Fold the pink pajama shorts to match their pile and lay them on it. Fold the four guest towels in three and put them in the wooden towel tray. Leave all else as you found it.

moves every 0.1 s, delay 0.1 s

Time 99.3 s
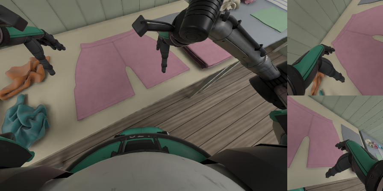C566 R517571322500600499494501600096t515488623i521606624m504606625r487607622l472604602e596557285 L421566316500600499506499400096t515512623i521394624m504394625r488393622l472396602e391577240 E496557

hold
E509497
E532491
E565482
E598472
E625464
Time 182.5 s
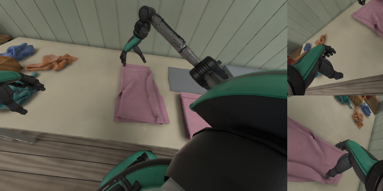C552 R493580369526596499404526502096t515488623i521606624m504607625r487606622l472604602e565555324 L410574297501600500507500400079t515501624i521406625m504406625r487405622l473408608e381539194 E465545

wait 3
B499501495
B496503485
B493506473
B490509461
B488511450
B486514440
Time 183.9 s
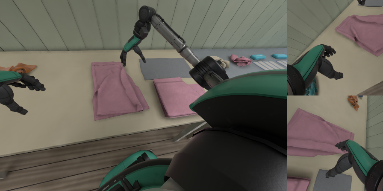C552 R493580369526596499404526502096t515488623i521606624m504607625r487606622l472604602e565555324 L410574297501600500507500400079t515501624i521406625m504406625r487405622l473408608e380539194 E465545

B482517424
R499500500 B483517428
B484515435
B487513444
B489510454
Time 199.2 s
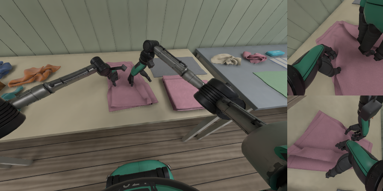C551 R497604359526596501404526496096t515488623i521606624m504607625r487606622l472604602e559561299 L454612369500600500505500400039t515480624i521426625m504427625r487432622l472430609e404555276 E492542

R500508501
R503504501500500500500
R508501500500500498500
R513499500
R516499501500500498500
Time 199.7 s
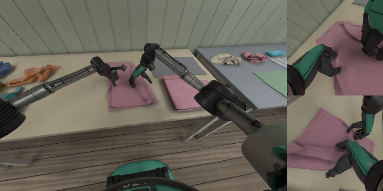C551 R499607359527596501404527496096t515488623i521606624m504607625r487606622l472604602e560563299 L454612369500600500505500400039t515480624i521426625m504427625r487432622l472430609e404555276 E492542

R518499501500500497500
R517499501500500497500
R518499500500500497500
R517499500500500497500
R517499500500500497500e511496500
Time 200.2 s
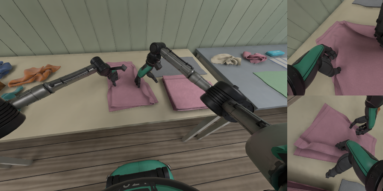C551 R508606359531595502405531496096t515488623i521606624m504607625r487607622l472604602e565563298 L454612369500600500505500400039t515480624i521426625m504427625r487432622l472430609e404555276 E492542

R517499500499500497500
R518499500500500497500
R517499500500500496500
R518499500500500496500
R517499500500500496500
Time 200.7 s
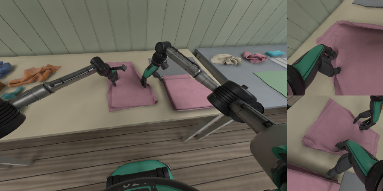C551 R518606359537593502407537496096t515488623i521606624m504607625r487607622l472604602e571562297 L454612369500600500505500400038t515480624i521426625m504427625r487432622l472430609e404555276 E492542

R518500500500500496500
R517499499500500496500
R517499499500500495500
R517498499500500496500
R518497500500500497500
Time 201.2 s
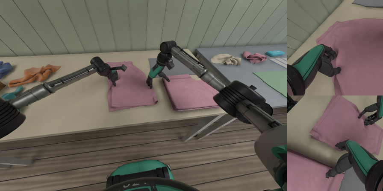C551 R527605359544590502410544496096t515488623i521606624m504607625r487607622l472604602e575561296 L454612369500600500505500400038t515480624i521426625m504427625r487432622l472430609e404555276 E492542

R518496500
R514495499
R510492499
R505489499
R503486499
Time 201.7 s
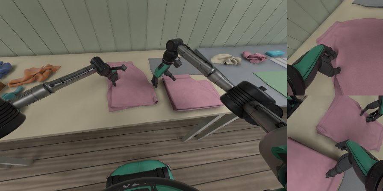C551 R535602358545589502411545496096t515488623i521606624m504607625r487607622l472604602e580560295 L454612369500600500505500400038t515480624i521426625m504427625r487432622l472430609e404555276 E492542

R502482499
R502480500
R501483500
R500488500
R500493500
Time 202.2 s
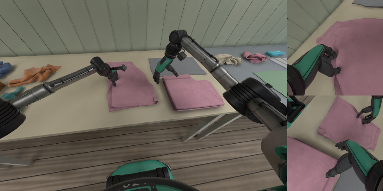C551 R536593358545589502411545496096t515488623i521606624m504607625r487607622l472604602e581557295 L454612369500600500505500400038t515480624i521426625m504427625r487432622l472430609e404555276 E492542

hold
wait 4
R499500501
hold
hold
hold
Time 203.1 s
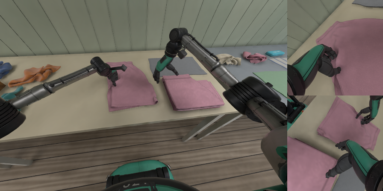C551 R535592358545589502411545496096t515488623i521606624m504607625r487607622l472604602e581556296 L454612369500600500505500400038t515480624i521426625m504427625r487432622l472430609e404555276 E492542

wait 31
R496500502500503502500t500509501i500497501m500496500r500497500l500498501 L499502499
R491500504499507503500t500511501i500491501m500490500r500491500l500494503 L499500499r500498500l500498500
R487501507499511505500t500510501i500488501m500487500r500489500l500492504 L499497499t500501500m500499500r500495500l500495500
R484500509500513506500m500495501r500494500l500495502 L499494499r500494500l500494500
R483501508500514506500t500514501i500497501m500498501r500495500l500496502 L499493499
